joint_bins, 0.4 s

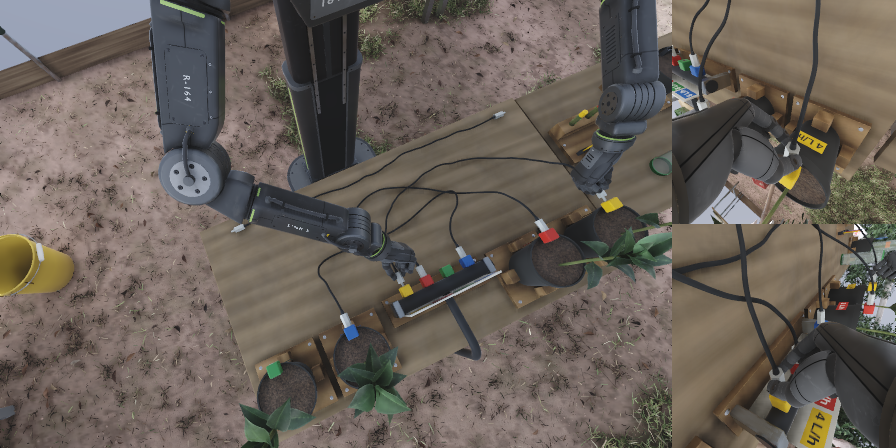R joints 39 35 -79 85 30 -25 -39, 519 -85 74, 65 -13 -75, 0 99 -17, 3, tips 14 29 104, 13 50 105, 6 38 52, -8 36 47, -18 35 42. L joints 27 61 -49 90 55 -39 -92, 542 391 153, 70 43 -57, 1 79 61, 2, tips 16 -29 103, 17 -51 105, 6 -38 53, -9 -36 47, -18 -35 43. Torso joints 898. Base. Camera 548 -242 809, -26 10 -96, 42 91 -2

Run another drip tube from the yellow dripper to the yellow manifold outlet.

128 128 128 129 127 128 128 0 128 128 128 128 128 128 128 128 128 128 128 128 128 128 128 123 133 129 136 125 130 134 0 128 128 128 128 128 128 128 128 128 128 128 128 128 128 128 128 128 128 128
